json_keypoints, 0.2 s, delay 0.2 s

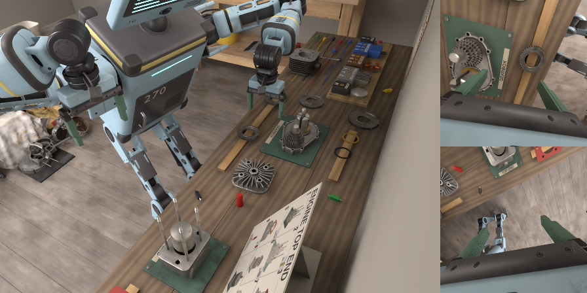R 319 -343 345, 0 0 -100, 0 -100 0, 110. L 392 210 122, 0 1 -100, -98 -22 0, 106. Base. Camera 943 -574 800, -53 52 -67, 73 68 -5
{"right": {"points": [318.5, -343.1, 464.6, 318.6, -278.1, 344.6, 318.6, -408.1, 344.5]}, "left": {"points": [391.7, 208.6, 241.6, 330.5, 196.1, 121.4, 453.1, 223.5, 121.7]}, "base": [0.0, 0.0, 0.000]}

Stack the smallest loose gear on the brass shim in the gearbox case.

{"right": {"points": [318.5, -343.2, 464.6, 318.6, -278.2, 344.6, 318.6, -408.2, 344.6]}, "left": {"points": [344.4, 170.6, 185.4, 282.7, 157.7, 65.6, 405.4, 185.0, 65.3]}, "base": [0.1, 0.0, 0.000]}
